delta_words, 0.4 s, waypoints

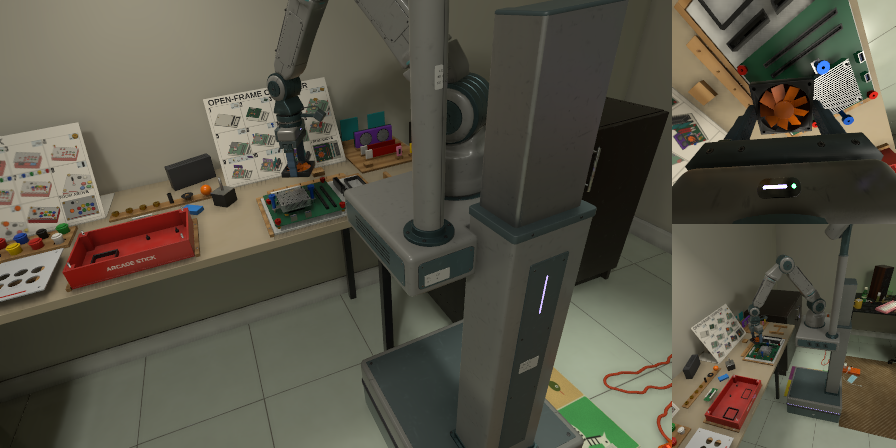R -156 434 1039, 0 100 0, -18 0 -98, 79. Base. Camera 544, -6 52 85, 99 11 0

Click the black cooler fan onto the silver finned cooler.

R left 16 up 3 near 78 ccw 27 close 10 B500500500
